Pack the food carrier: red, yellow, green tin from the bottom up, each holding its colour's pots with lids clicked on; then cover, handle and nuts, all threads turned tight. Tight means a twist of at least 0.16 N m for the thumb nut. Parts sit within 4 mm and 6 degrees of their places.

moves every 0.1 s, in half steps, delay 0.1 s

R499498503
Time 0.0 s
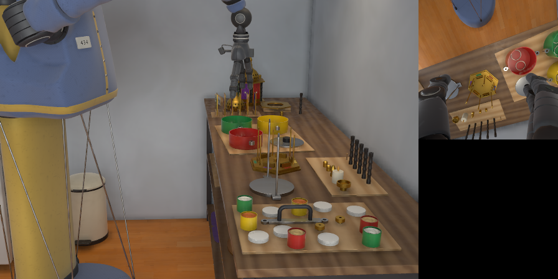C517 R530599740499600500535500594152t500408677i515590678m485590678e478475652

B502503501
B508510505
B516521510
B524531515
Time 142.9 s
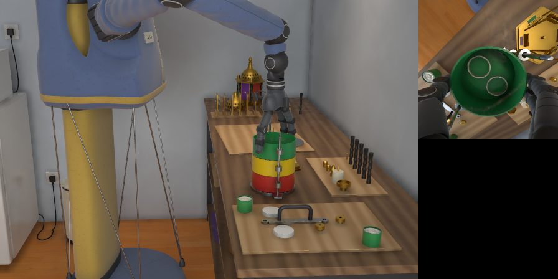C517 R554628665501600501566498575150t500414678i515586678m485587678e478500599

hold
hold
R499486503
R499464503
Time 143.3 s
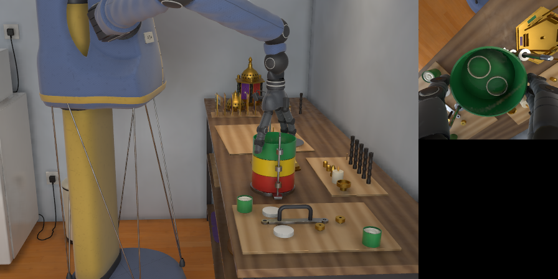C517 R554628665501600501566498575152t500409677i515590678m485590678e478500599

R498436501
R498410494498500501500
R502410474t500508500i500492500m500491500e469466495
R509428443498502501500t500512500i500489500m500488500e461476489
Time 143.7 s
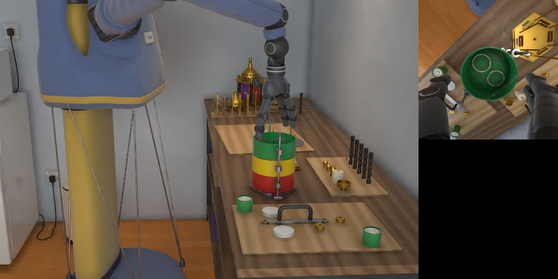C517 R554614664501600501566498576152t500409677i515590678m485589678e474496598

R513454414t500511500i500490500m500489500e457492482
R515478401t500509499i500490499m500489499e460508479
R511496396t500506500i500490500m500489500e464516480
R508506397t500506500i500490500m500489500e465518482
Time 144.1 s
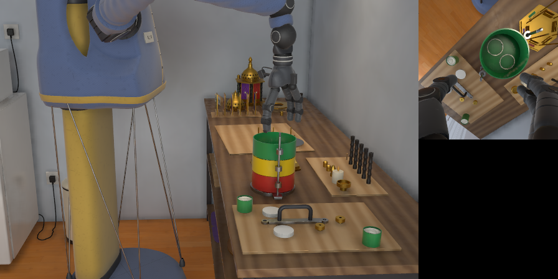C517 R557606645501600501566499575128t500424677i515575679m485573678e465493595

R500512399497502499500t500506500i500489500m500488500e462522480
R488520401t500507500i500490500m500488500e459530477
R472534410t500507500i500490500m500488500e457536476
R457552423t500508500i500489500m500488500e452540475
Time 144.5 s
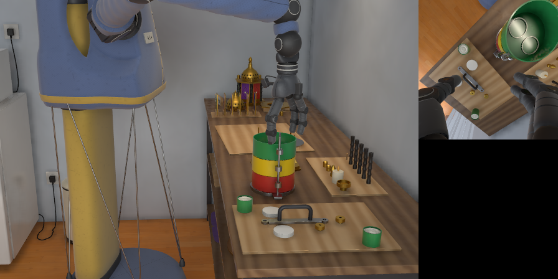C517 R556610624501600501567499574107t500431677i515562679m485559678e457497591

R454568441498502501500t500508500i500489500m500488500e457542478
R460580458t500509500i500489500m500495500e469544482
R473592475t500509500i500495500m500495500e488540489
R486596490t500509500i500495500m500497500e506542494
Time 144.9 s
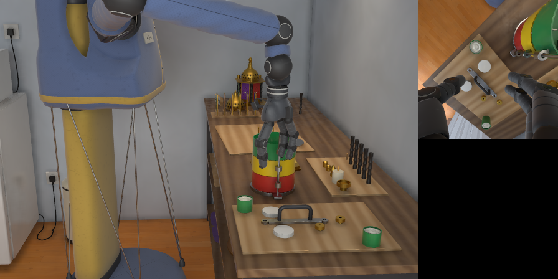C517 R548626612500600501567499574085t500441677i515549679m485548678e448506586

R495592497t500509500i500496500e513546496
R498580501t500500499i500499500m500499500e511558495
R497558503t500506499i500493499m500493499e505556494
R497536503t500503500i500498500m500499500e498542494
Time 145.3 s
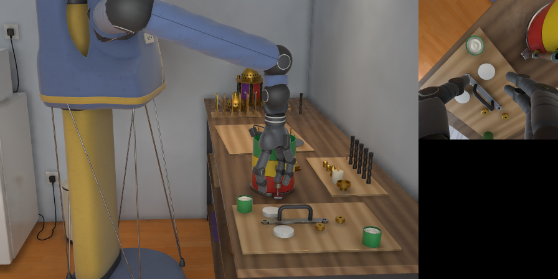C517 R547646611500600501567500574074t500449676i515545678m485544678e450517585

R497518503t500507500i500495499m500496500
Rt500502500i500502500m500503500
R499498503t500501500m500502500
Ri500502500
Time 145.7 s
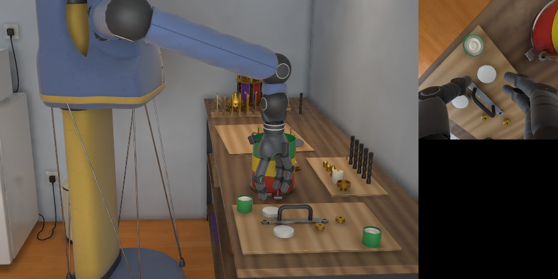C517 R546649611500600501567499574066t500454676i515543678m485543678e450520585

hold
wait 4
R498496501
hold
hold
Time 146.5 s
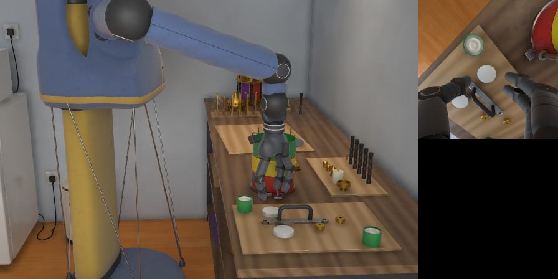C517 R547649610500600501567499574068t500454676i515544678m485544678e450520585

hold
R498500501500508500500
R497506499500516500500
R496516495499524498500
R498524492499526498500
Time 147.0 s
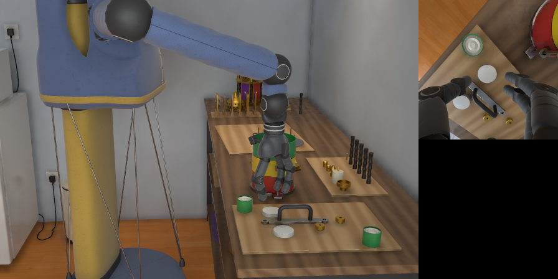C517 R546650610500600501573499568068t500454676i515544678m485544678e449521584

R496538495500522500500
R497544499500512500500
R499540503
R499528503
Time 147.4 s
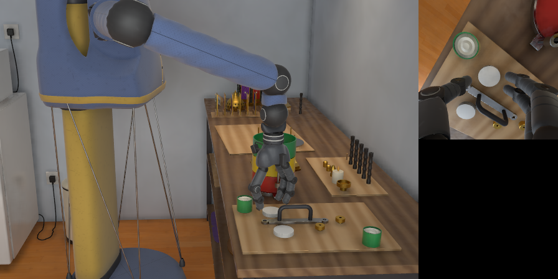C517 R546657609500600501581499559068t500454676i515544678m485544678e451524585

R499518503
R499512503
hold
R499500503
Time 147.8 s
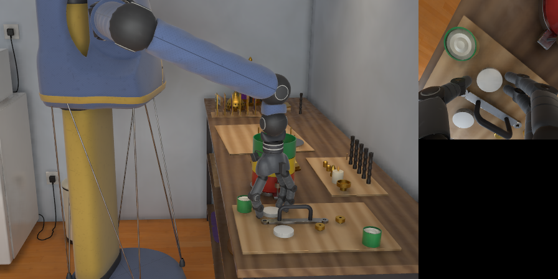C517 R546663609501600500581499558068t500454676i515544678m485544678e452526585

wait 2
R499498503
Rt500504500i500496500m500496500
Rt500512500i500488500m500488500
hold
Rt500512500i500488500m500488500
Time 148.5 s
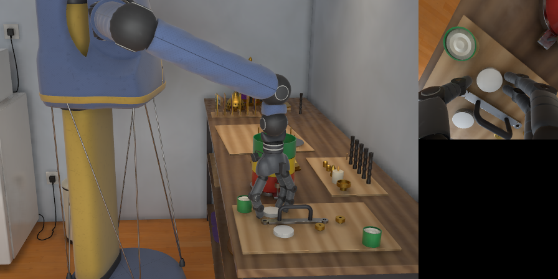C517 R546663608500600500581499558062t500456676i515541678m485540678e452526585

Rt500512500i500490500m500490500
Rt500502500i500499500m500500499
R499498504t500504498i500498499m500500499
R499488503
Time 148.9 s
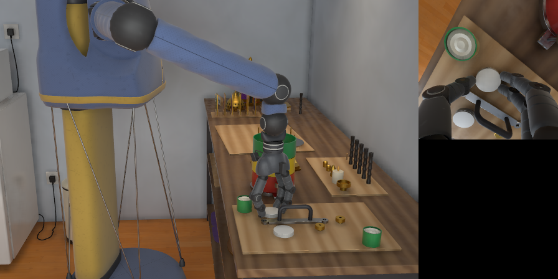C517 R546663609500600500581500558049t500462677i515534679m485533678e452526585

R497474503t500507499i500495499m500496500
R491454505500490500500t500506499
R482444510500480500500
R476450510500470500500
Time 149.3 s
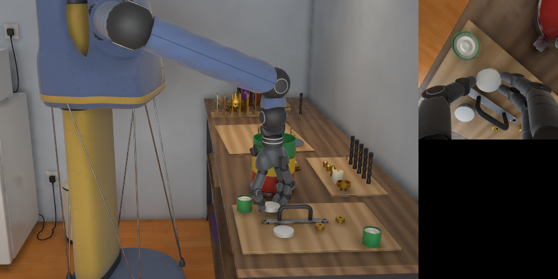C517 R545657609501600500578499562048t500463677i515534678m485533678e450525584

R472462511500464500500
R472474511500462500500
R472480511500462500500
R472484511499462503500
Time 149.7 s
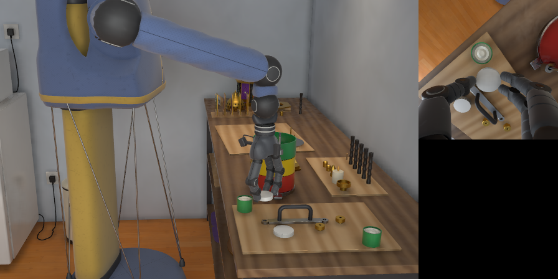C517 R540650611501600501560499580048t500463677i515534678m485533679e443523583

R470486511499462503500
R471488513500462500500
R473488513500464500500e475496495
R476488510500468500500
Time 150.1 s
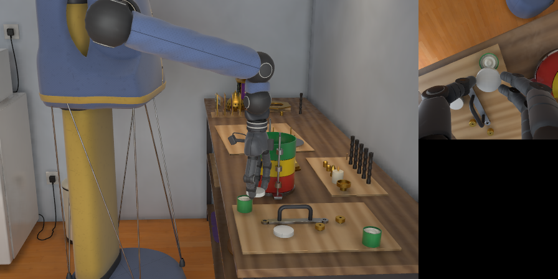C517 R533647613501600501533499595048t500463677i515534678m485533679e436523582

R480490508501474502500
R485494507501482502500
R491498505500490500500
R495498504
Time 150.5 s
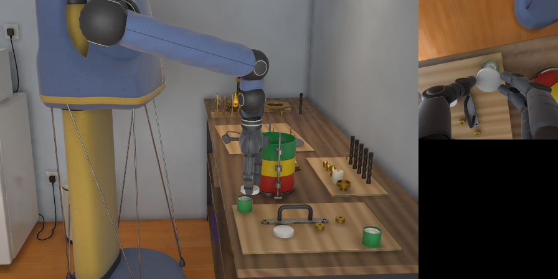C517 R531646614500600501519499598048t500463677i515534678m485533679e434523581

hold
hold
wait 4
R488506508
R479516513
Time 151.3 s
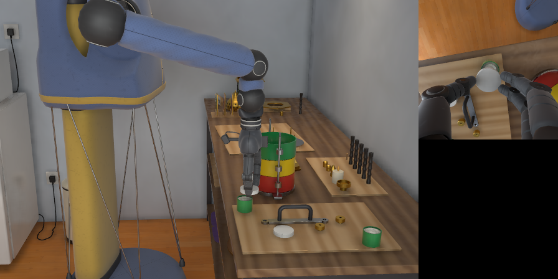C517 R530647614500600501519499598048t500463677i515534678m485533679e433523581

R480522510
R487522506
R493520504
R497516503
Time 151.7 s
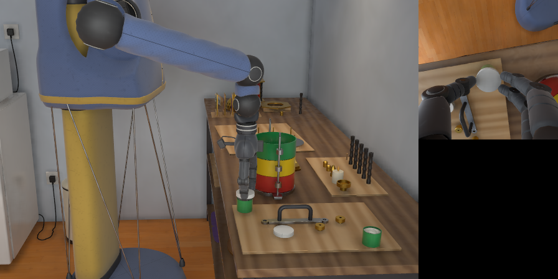C517 R527651616500600501519499598048t500463677i515534678m485533679e433525581

R499512503
R499508503
R499504503
hold
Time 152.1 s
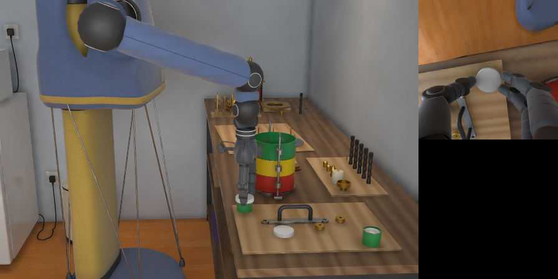C517 R527655616500600501519499598048t500463677i515534678m485533678e433526581

hold
Rt500503499i500497499m500498499
Rt500500501i500499500m500499500
Rt500499500i500502500m500502500
R499498503498498501500t500497500i500503500m500503500
Rt500496499i500504500m500504500
R499498503500500500500t500497500
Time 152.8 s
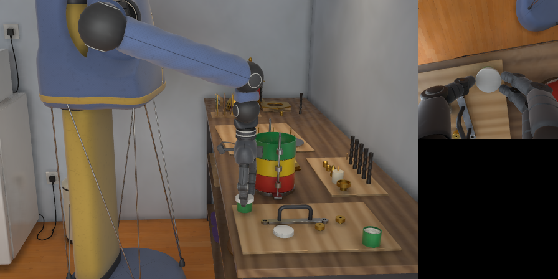C517 R527655616500600501518499598053t500461677i515537678m485535678e434526581

Rt500499500i500502500m500504500
Rt500501500
R496488501m500502500
R496476499e494492500
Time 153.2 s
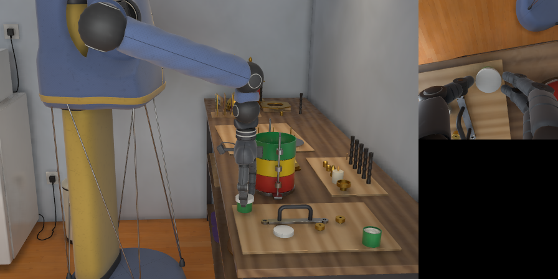C517 R527655616500600501518499598058t500459677i515539678m485539678e434526581

R497474499t500508500i500491500m500491500
Rt500512500i500488500m500488500
Rt500512500i500489500m500488500
Rt500503499i500497499m500497499
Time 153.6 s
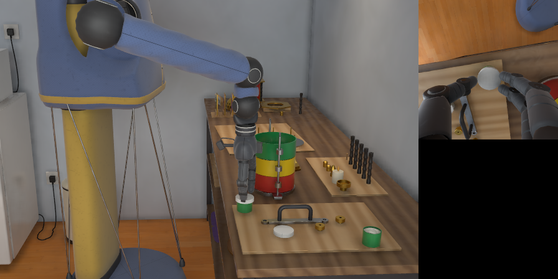C517 R527652615500600501518499598040t500468677i515530678m485531678e432525581

Rt500505499i500496499m500496499
Rt500503499
Rt500505499i500495499m500495499
Rt500500501i500500501m500500501
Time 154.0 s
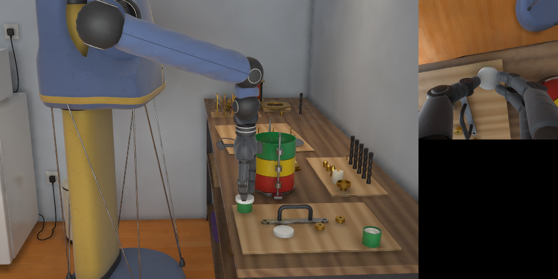C517 R527652615500600501518499598030t500473676i515526677m485526678e433525581

R499502503t500501500i500499500m500499500
R499510503t500498501i500501501m500501501
R499518503i500501500m500501500
R498528501
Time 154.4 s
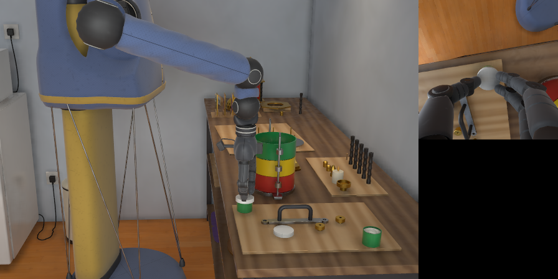C517 R527652616500600501518499598029t500473676i515524677m485524677e433525581

R498532501t500499501i500502501m500502501e504520499
R497536499i500503502e506526500
R496538499t500503500i500501502m500500502e502524499
Rt500506499i500499501m500498501e502516499
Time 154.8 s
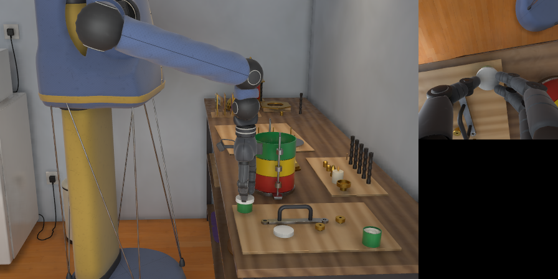C517 R527653616501600501518499598029t500472676i515524676m485524676e433527581

R496530499t500507499i500497501m500497501
R496512499
R496498499
R496490499m500497500
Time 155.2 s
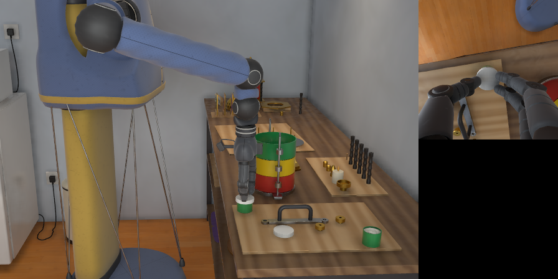C517 R527652616500600502518498598026t500475676i515523677m485524677e432528581

R496484501t500503499i500499500m500499500
Rt500499500i500502500m500501500
Rt500496501i500504501m500503501
Rt500489501i500510501m500510501
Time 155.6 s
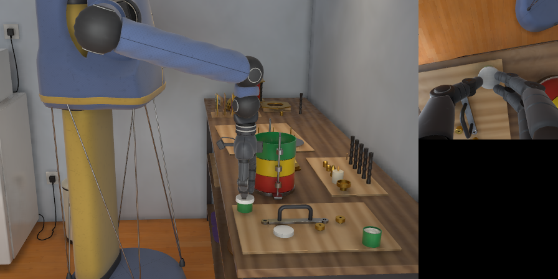C517 R527651615500600501518499598023t500477675i515523677m485522677e431527581

Rt500482501i500517501m500517501
Rt500482501i500517501m500517501
Rm500512500
hold
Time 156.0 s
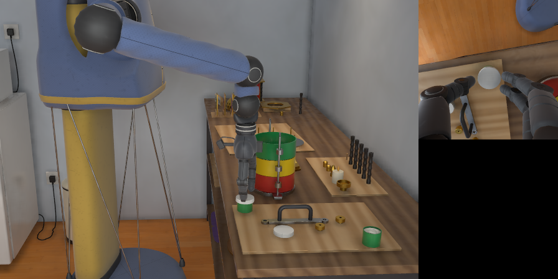C517 R527651615500600501518499598058t500459677i515539678m485539678e431527581

hold
hold
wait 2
R499510503
R501522504
